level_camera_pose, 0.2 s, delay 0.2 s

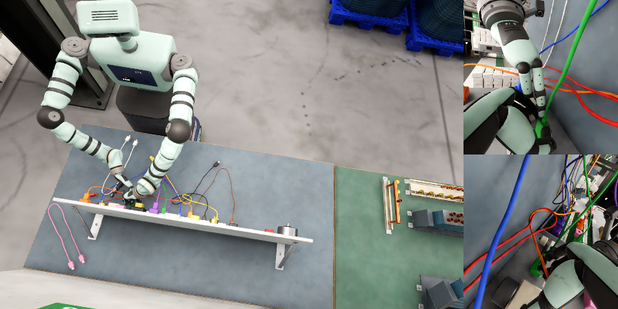R -439 1221 228, -27 34 -90, 96 0 -28, 61, tips 13 -11 103, 13 90 104, 5 36 62. L -389 1228 195, -6 84 -54, 98 -4 -17, 7, tips 15 -26 91, 15 -52 91, 5 -38 53. Base. Camera 1290, 6 93 35, 100 -6 0
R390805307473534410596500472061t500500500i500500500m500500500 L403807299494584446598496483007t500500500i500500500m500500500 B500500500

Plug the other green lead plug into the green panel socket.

R389806303472534410595500470061t500501500i499499500m500500499 L402807298494584446598497483000t501478486i504518487
